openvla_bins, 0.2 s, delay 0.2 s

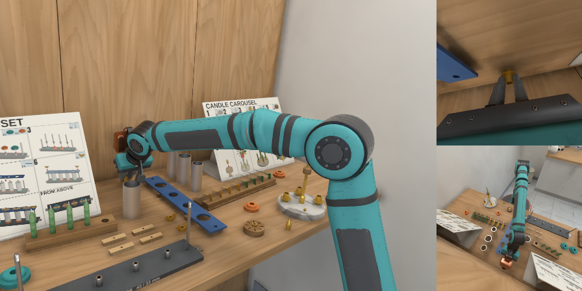R -313 104 1138, -44 56 70, -78 14 -61, 18. Camera 517, 8 -94 -32

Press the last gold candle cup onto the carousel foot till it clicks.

132 112 122 128 128 128 0
